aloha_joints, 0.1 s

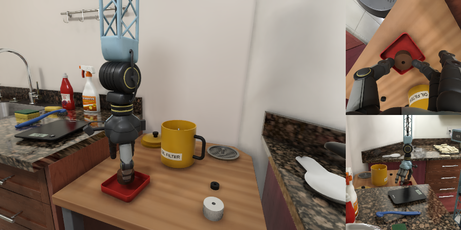R joints 53 64 1 118 -21 -3 -52, 371 -390 72, 3 1 -100, 94 34 3, 45, tips 0 -35 176, 30 98 176, 0 33 178, -30 95 176. Torso joints 788. Camera -112 -523 368, 97 -2 -25, -2 -100 3
[0.927, 1.113, 0.013, 2.062, -0.359, -0.051, -0.914, 0.29, 0.000, -0.035, 0.176, 0.030, 0.098, 0.176, 0.000, 0.033, 0.178, -0.030, 0.095, 0.176, 0.788]

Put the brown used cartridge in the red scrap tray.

[0.920, 1.151, 0.007, 2.037, -0.358, -0.067, -0.911, 0.20, 0.000, -0.028, 0.174, 0.030, 0.098, 0.176, 0.000, 0.022, 0.175, -0.030, 0.096, 0.176, 0.789]
